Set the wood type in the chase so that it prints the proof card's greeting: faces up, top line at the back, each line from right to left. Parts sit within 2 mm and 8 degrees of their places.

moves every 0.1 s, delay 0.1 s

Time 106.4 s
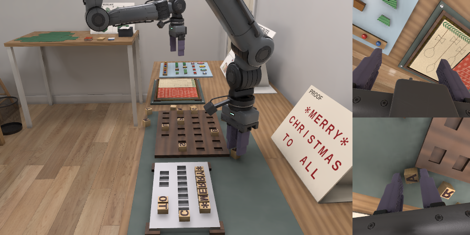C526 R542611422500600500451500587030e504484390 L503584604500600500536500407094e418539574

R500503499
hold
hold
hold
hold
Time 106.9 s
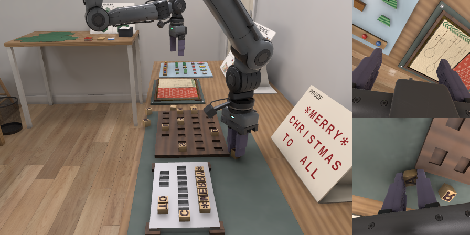C526 R542612422500600500451500587021e504486391 L503584604500600500536500407094e418539574

R500498500
R500489500
R499479500
R497476497500498500500
R492477494500495500500
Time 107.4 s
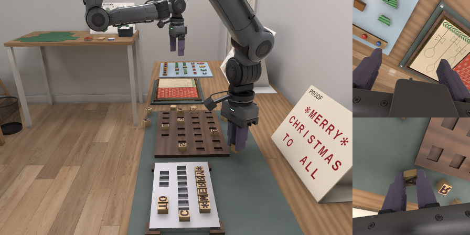C526 R542606422500600500451500587021e504482389 L503584604500600500536500407094e418539574

R479481485500487500500
R466486476500479500500
R456490469500473500500
R451493466500470500500
R449497465501468500500
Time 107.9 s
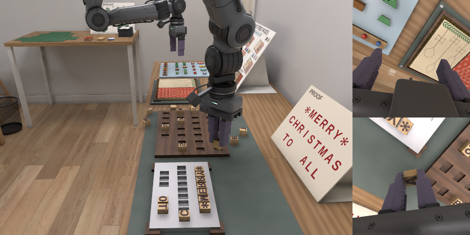C526 R525598410500600499423501564021e499466382 L503584604500600500536500407094e418539573

R449500465501468500500
R451503465500469500500
R454507467500471500500
R463510474500477500500
R474511482500483500500
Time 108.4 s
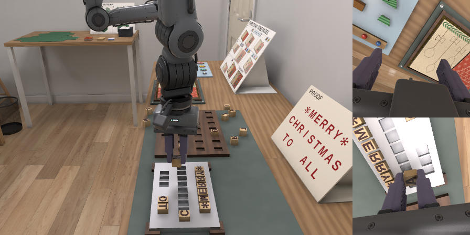C526 R498599392500600500401500512021e495455379 L503584604500600500536500407094e418539573

R485511490500490500500
R493511496
R499507499499499500500
R500502500
hold
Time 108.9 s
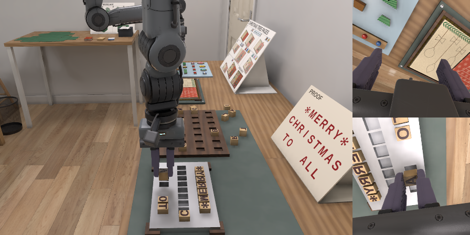C526 R493604388500600500400500499021e494459379 L503584604500600500536500407094e418539574

hold
R500507500
R500513500
R500513501
R500510500
R501508500
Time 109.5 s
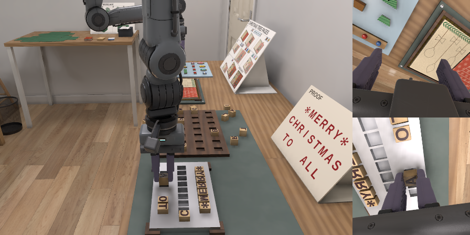C526 R493608388500600500400500499021e494463379 L503584604500600500536500407094e418539574

R500506500
R500504500
hold
hold
R500500500500500500510
R500500500500500500509
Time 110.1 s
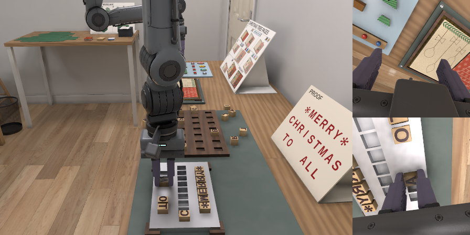C526 R493611388500600500400500499021e494466379 L503584604500600500536500407094e418539574

hold
hold
hold
hold
R500495500
R501486501
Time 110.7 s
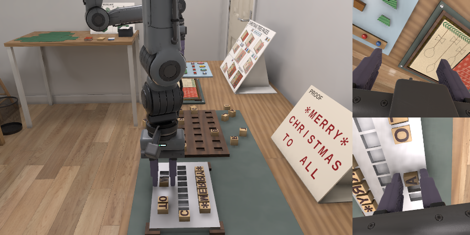C526 R493611388500600500400500499030e494466379 L503584604500600500536500407094e418539574

R507480506
R516481516500502500500
R526485529501503500500
R536488540500503500500
R543491546500504500500
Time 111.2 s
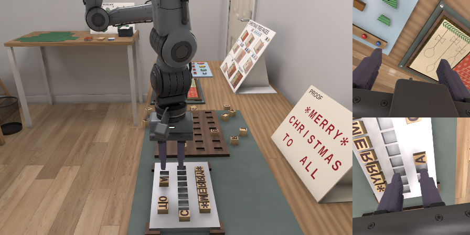C526 R499602395500600500400500502030e495458379 L503584604500600500536500407094e418539574

R545494548500504500500
R545496548500504500500
R544498548500504500500
R545500548500504500500
R545502548500504500500e519539521
